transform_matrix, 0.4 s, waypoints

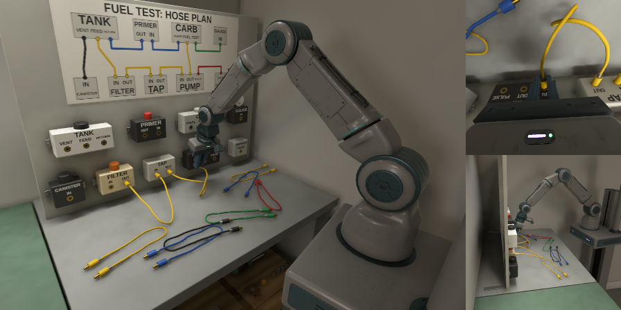R 690 -65 83, 33 -7 -94, 18 98 -1, 12. Camera 2 610 509, 57 -73 -37, -78 -63 4
matrix: -0.925 0.183 0.334 0.690 0.170 0.983 -0.067 -0.065 -0.341 -0.005 -0.940 0.083; gripper: 0.012

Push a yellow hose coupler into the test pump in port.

matrix: -0.923 0.182 0.340 0.701 0.169 0.983 -0.067 -0.066 -0.346 -0.004 -0.938 0.082; gripper: 0.000
